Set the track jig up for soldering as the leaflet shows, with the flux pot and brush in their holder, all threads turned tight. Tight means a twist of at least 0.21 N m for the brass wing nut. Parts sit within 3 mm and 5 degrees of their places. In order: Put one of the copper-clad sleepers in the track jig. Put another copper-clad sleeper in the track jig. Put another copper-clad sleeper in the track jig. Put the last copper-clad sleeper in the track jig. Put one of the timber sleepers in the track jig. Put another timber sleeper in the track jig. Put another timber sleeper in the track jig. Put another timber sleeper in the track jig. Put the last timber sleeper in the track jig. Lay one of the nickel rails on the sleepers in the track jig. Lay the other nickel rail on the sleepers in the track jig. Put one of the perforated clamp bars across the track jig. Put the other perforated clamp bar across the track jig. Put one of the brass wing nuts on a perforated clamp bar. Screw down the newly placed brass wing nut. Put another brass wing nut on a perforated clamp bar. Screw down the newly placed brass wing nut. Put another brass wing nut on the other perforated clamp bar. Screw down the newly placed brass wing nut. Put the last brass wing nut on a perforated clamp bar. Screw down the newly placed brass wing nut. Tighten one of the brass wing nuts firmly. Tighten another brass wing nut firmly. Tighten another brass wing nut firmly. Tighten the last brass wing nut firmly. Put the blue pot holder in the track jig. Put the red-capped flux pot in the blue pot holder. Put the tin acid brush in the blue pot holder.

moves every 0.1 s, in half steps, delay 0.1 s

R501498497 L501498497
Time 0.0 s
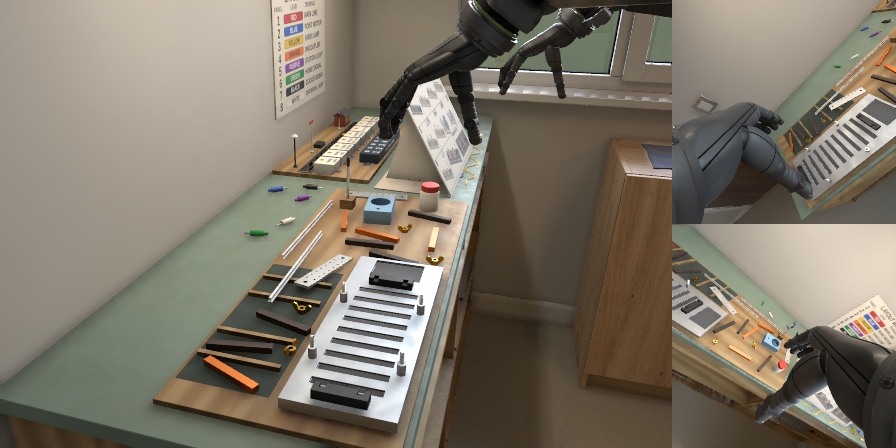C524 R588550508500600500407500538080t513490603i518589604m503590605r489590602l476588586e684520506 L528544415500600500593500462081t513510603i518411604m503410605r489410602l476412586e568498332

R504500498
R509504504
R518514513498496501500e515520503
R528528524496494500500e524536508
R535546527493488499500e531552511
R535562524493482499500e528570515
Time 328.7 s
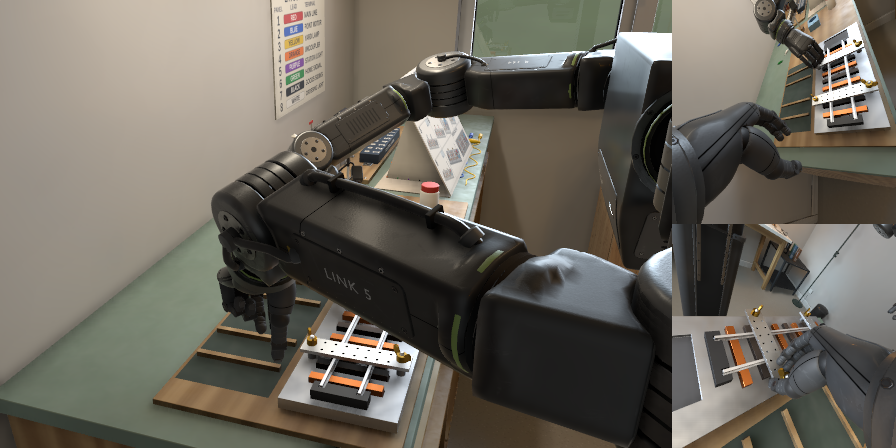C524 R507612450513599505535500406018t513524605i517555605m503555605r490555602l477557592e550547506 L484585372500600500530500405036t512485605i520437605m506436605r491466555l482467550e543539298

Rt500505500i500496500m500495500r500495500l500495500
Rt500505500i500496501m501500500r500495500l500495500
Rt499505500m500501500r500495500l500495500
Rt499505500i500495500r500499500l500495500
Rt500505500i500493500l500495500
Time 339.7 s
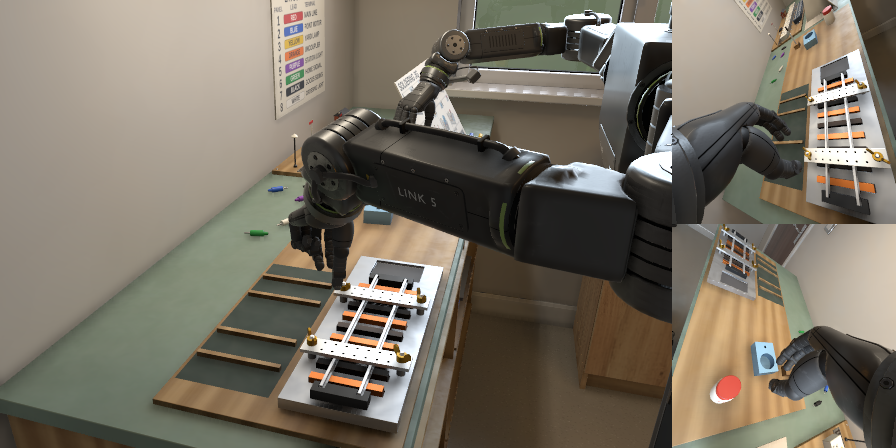C524 R546585556500600500421500439021t512522604i518556605m503556605r489557602l476558592e636535576 L499584406500600500530500405036t512485605i520437605m506436605r491466555l482467550e558539333

B499491500
B499490500
B499490500
B499490500
B499490500
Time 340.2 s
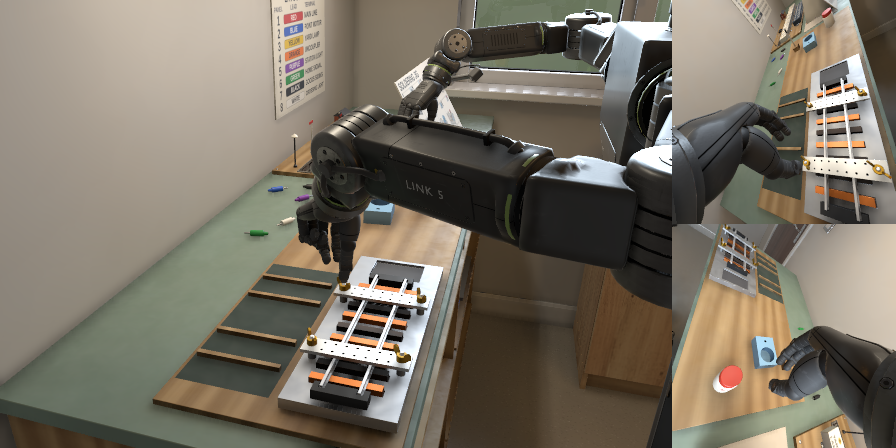C524 R548585561500600500421500439021t512522604i518556605m503556605r489557602l476558592e638535580 L501584411500600500530500405036t512485605i520437605m506436605r491466555l482467550e560539337

B499489500
B499489500
B499489500
B499490500
B499490500
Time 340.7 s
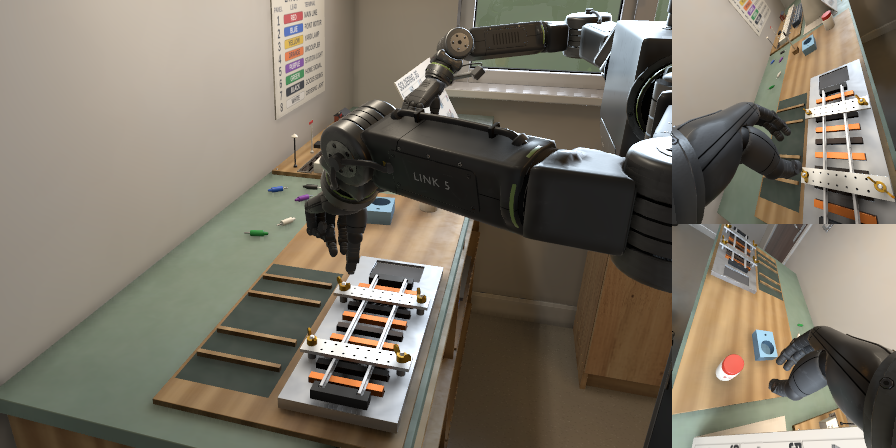C524 R550585566500600500421500439021t512522604i518556605m503556605r489557602l476558592e641535586 L503584416500600500530500405036t512485605i520437605m506436605r491466555l482467550e562539343

B499490500
B499491500
B499491500
B499492500
B500493501
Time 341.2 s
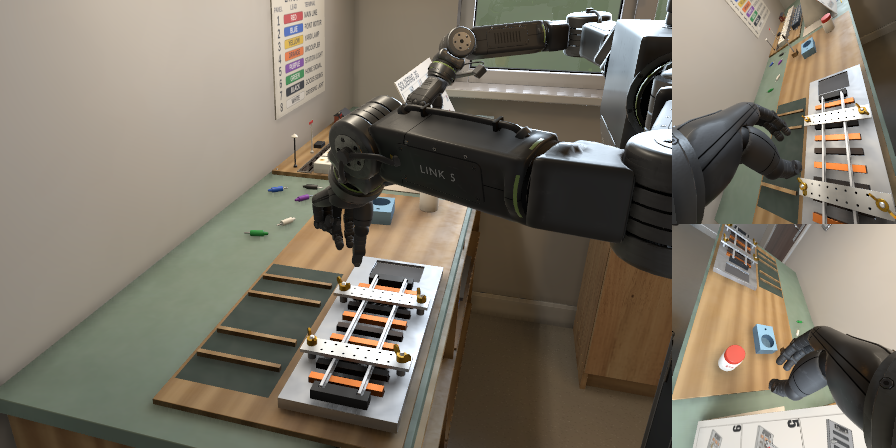C524 R552585570500600500421500439021t512522604i518556605m503556605r489557602l476558592e643535590 L505584421500600500530500405036t512485605i520437605m506436605r491466555l482467550e564539347

B500493500
B499494500
B499495500
B500496500
hold
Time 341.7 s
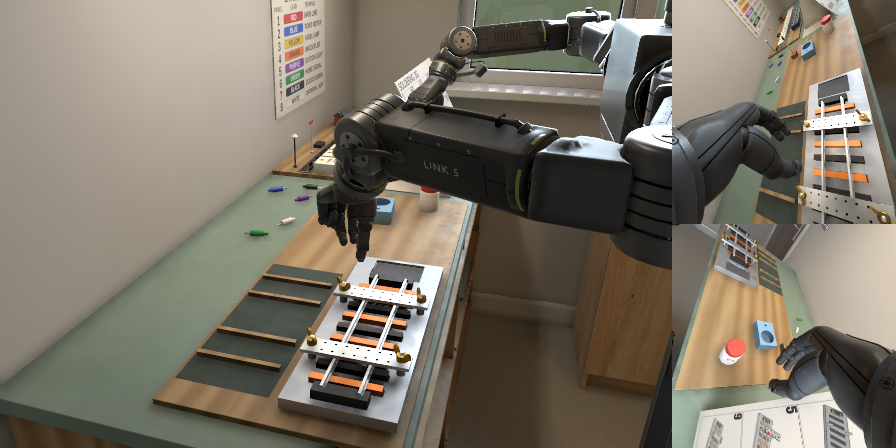C524 R553585574500600500421500439021t512522604i518556605m503556605r489557602l476558592e644535594 L506584424500600500530500405036t512485605i520437605m506436605r491466555l482467550e565539350

B500499500
hold
hold
B500499500
hold
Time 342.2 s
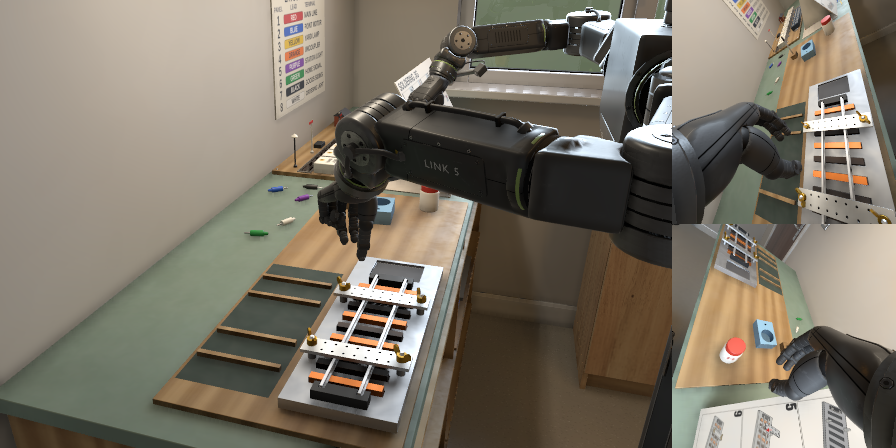C524 R553585575500600500421500439021t512522604i518556605m503556605r489557602l476558592e644535594 L507584425500600500530500405036t512485605i520437605m506436605r491466555l482467550e566539351

B500499500
B499498500
hold
B500498500
B500497500
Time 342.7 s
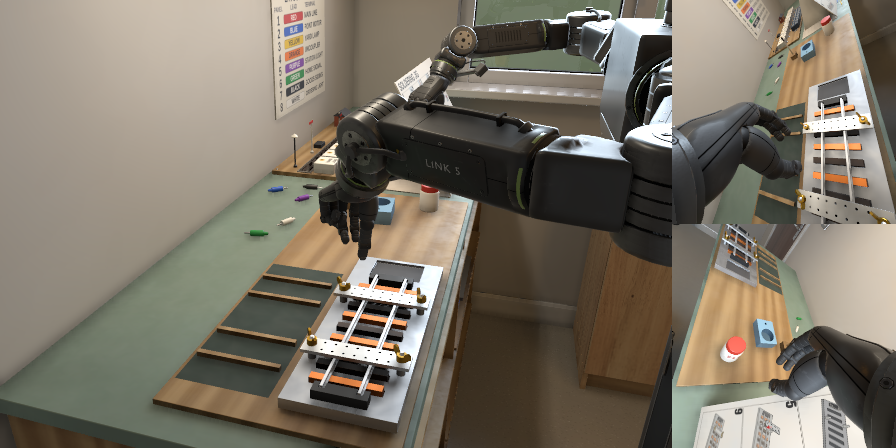C524 R554585575500600500421500439021t512522604i518556605m503556605r489557602l476558592e645535595 L507584425500600500530500405036t512485605i520437605m506436605r491466555l482467550e566539352

B500497500
B500497500
B500496500
R502498499 B499496500
B499496500
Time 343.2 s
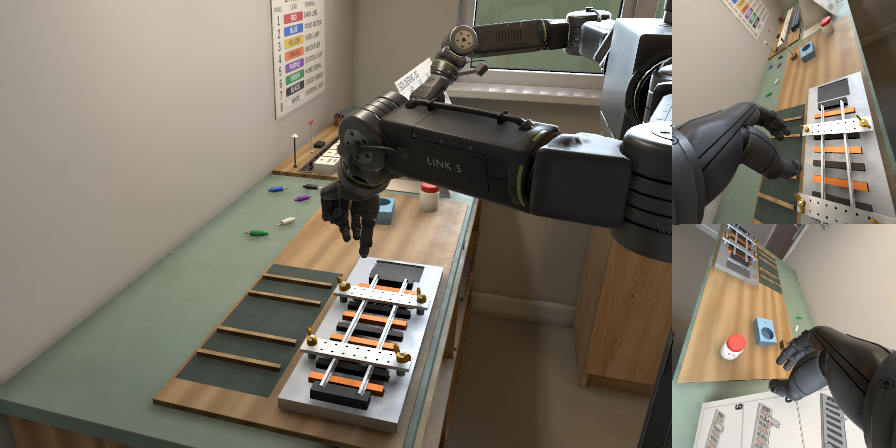C524 R554585577500600500421500439021t512522604i518556605m503556605r489557602l476558592e645535597 L508584427500600500530500405036t512485605i520437605m506436605r491466555l482467550e567539354

B500496500
B500495500
B499495500
B499495500
B500495500
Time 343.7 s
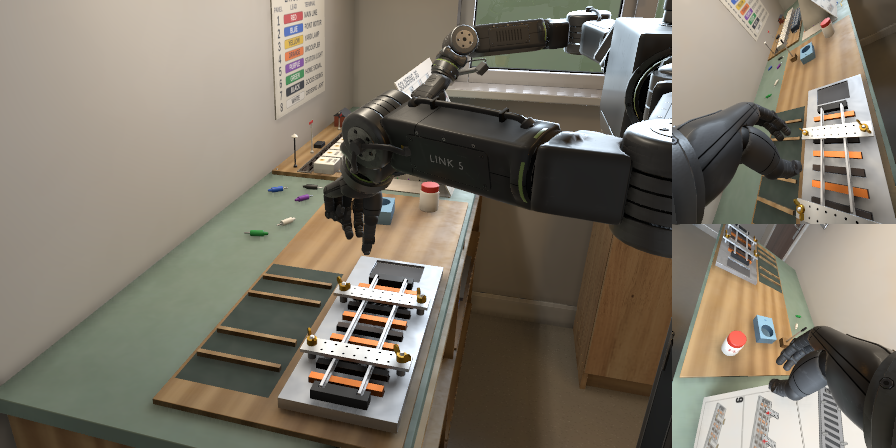C524 R555585579500600500421500439021t512522604i518556605m503556605r489557602l477558592e646535599 L509585429500600500530500405036t512485605i520437605m506436605r491466555l482467550e568539356

B500495500
B499495500
B499495500
B500494500
B500494500
